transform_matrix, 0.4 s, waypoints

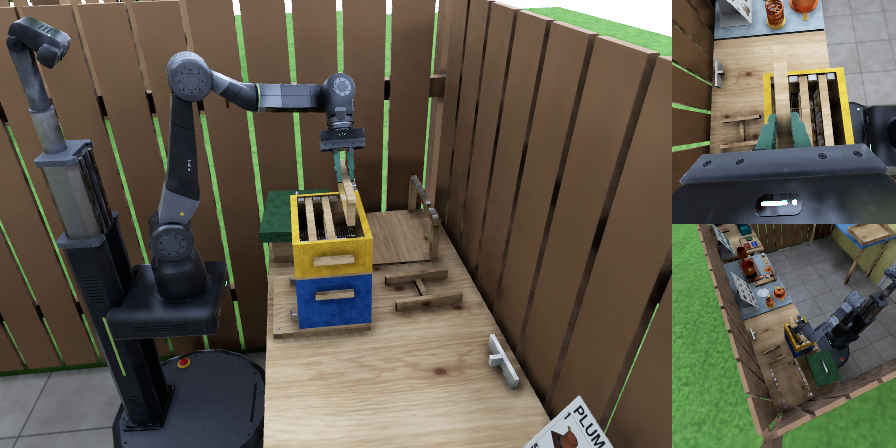R 544 -34 409, 4 -54 -84, -100 -7 0, 19. Base. Camera 483 -1147 948, 3 85 -52, 100 -5 -3
matrix: 0.059 -0.997 0.042 0.544 -0.835 -0.072 -0.545 -0.034 0.546 -0.003 -0.838 0.409; gripper: 0.019
base: 0.000 0.000 0.000

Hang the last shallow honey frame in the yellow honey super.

matrix: 0.051 -0.998 0.034 0.543 -0.836 -0.061 -0.546 -0.036 0.547 -0.001 -0.837 0.355; gripper: 0.000
